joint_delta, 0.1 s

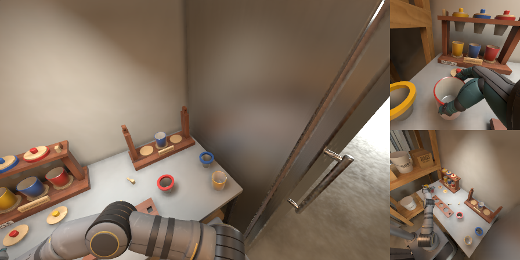R joints -46 66 35 58 84 -42 -39, 418 593 83, 9 63 -77, 99 -15 -1, 63, tips 12 2 105, 20 78 105, 5 77 105. Torso joints 586. Base. Camera 12 114 710, 66 -43 -62, -54 -84 0

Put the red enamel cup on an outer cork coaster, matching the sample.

R544417494601519435573485t501514500i499492500m500493499 B500500500
